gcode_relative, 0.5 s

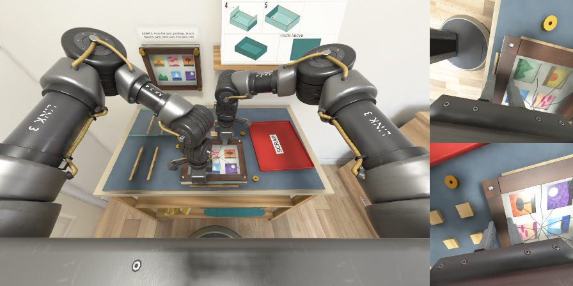R 546 -45 62, 0 -1 -100, -100 0 0, 25. L 362 54 63, 0 0 -100, 100 1 0, 25. Base. Head 0 53. Camera 125 0 596, 61 0 -79, 0 -100 0

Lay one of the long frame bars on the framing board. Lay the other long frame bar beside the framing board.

T1 G91 G1 X0.3 Y0.1 Z27.8 A0.0 B0.0 C0.0 S0.0
T2 G91 G1 X-0.2 Y0.4 Z27.2 A0.0 B0.0 C0.0 S0.0
